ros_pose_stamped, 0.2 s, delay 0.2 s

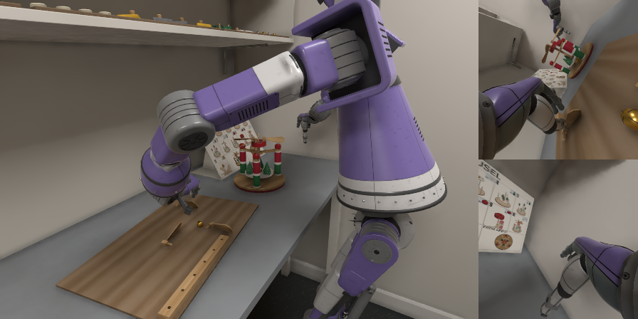R 329 -458 171, 27 -32 -91, 58 -70 42, 72, tips 15 -12 123, 15 105 124, 6 43 74, -10 41 66. L 499 155 64, 49 -37 -79, 1 91 -42, 17, tips 15 -31 124, 24 -62 125, 6 -63 125, -10 -40 66. Base. Camera -139 780 501, 53 -78 -33, -84 -55 -4
right_pose: {position: {x: 0.3286, y: -0.4581, z: 0.1710}, orientation: {x: 0.918, y: 0.333, z: 0.072, w: 0.202}}
right_gripper: {position: 0.0716}
right_thumb: {thumb_x: 0.0151, thumb_y: -0.0123, thumb_z: 0.1230}
right_index: {index_x: 0.0152, index_y: 0.1053, index_z: 0.1238}
right_middle: {middle_x: 0.0059, middle_y: 0.0434, middle_z: 0.0743}
right_ring: {ring_x: -0.0103, ring_y: 0.0405, ring_z: 0.0662}
left_pose: {position: {x: 0.4985, y: 0.1547, z: 0.0641}, orientation: {x: -0.051, y: 0.945, z: -0.208, w: 0.247}}
left_gripper: {position: 0.0168}
left_thumb: {thumb_x: 0.0150, thumb_y: -0.0306, thumb_z: 0.1241}
left_index: {index_x: 0.0237, index_y: -0.0621, index_z: 0.1251}
left_middle: {middle_x: 0.0065, middle_y: -0.0627, middle_z: 0.1252}
left_ring: {ring_x: -0.0098, ring_y: -0.0402, ring_z: 0.0659}
base: {forward: 0.0000, left: 0.0000, turn_left: 0.000}

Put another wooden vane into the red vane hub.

right_pose: {position: {x: 0.3286, y: -0.4581, z: 0.1710}, orientation: {x: 0.918, y: 0.333, z: 0.071, w: 0.202}}
right_thumb: {thumb_x: 0.0149, thumb_y: -0.0120, thumb_z: 0.1231}
right_index: {index_x: 0.0159, index_y: 0.1057, index_z: 0.1242}
right_middle: {middle_x: 0.0062, middle_y: 0.0440, middle_z: 0.0740}
right_ring: {ring_x: -0.0103, ring_y: 0.0406, ring_z: 0.0661}
left_pose: {position: {x: 0.5011, y: 0.1445, z: 0.0454}, orientation: {x: -0.052, y: 0.946, z: -0.209, w: 0.243}}
left_gripper: {position: 0.0171}
left_thumb: {thumb_x: 0.0150, thumb_y: -0.0307, thumb_z: 0.1241}
left_middle: {middle_x: 0.0065, middle_y: -0.0628, middle_z: 0.1252}
left_ring: {ring_x: -0.0098, ring_y: -0.0408, ring_z: 0.0657}
base: {forward: 0.0000, left: -0.0001, turn_left: 0.000}
